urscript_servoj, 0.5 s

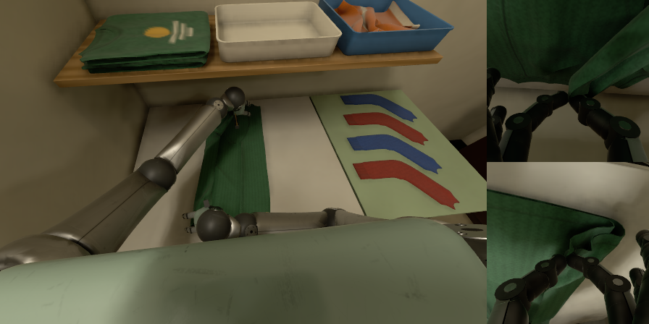R joints 19 14 -83 126 8 -100 -25, 283 100 799, 35 21 -91, -25 96 13, 0, tips 0 -10 145, 23 78 145, 0 6 147, -23 77 145. L joints 48 -2 -45 62 -17 -70 -30, 760 -29 839, 62 1 -79, 0 100 1, 0, tips 0 10 146, 23 -77 145, 0 -7 148, -23 -77 145. Torso joints 702. Base. Head -6 59. Camera 122 -8 1413, 51 -6 -86, -11 -99 0
servoj([0.3355, 0.2415, -1.4436, 2.2025, 0.1401, -1.7472, -0.4443]) # right
rq_move(255) # right
set_thumb([0.000, -0.010, 0.145]) # right
set_index([0.023, 0.078, 0.145]) # right
set_middle([0.000, 0.006, 0.147]) # right
set_ring([-0.023, 0.077, 0.145]) # right
servoj([0.8420, -0.0302, -0.7855, 1.0833, -0.2916, -1.2195, -0.5254]) # left
rq_move(255) # left
set_thumb([0.000, 0.010, 0.146]) # left
set_index([0.023, -0.077, 0.145]) # left
set_middle([0.000, -0.007, 0.148]) # left
set_ring([-0.023, -0.077, 0.145]) # left
set_torso([0.702])
set_base([0.000, 0.000, 0.0000])
set_head([-0.1098, 1.0255])

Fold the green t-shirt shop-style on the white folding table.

servoj([0.3337, 0.2857, -1.4574, 2.2294, 0.1588, -1.7235, -0.3730]) # right
rq_move(254) # right
set_thumb([0.000, 0.007, 0.137]) # right
set_middle([0.000, -0.019, 0.133]) # right
set_ring([-0.023, 0.078, 0.145]) # right
servoj([0.8693, -0.1132, -0.7848, 0.9210, -0.2863, -1.1741, -0.5354]) # left
set_thumb([0.000, -0.008, 0.137]) # left
set_index([0.023, -0.077, 0.146]) # left
set_middle([0.000, 0.021, 0.133]) # left
set_ring([-0.023, -0.078, 0.146]) # left
set_base([0.000, 0.000, -0.0003])
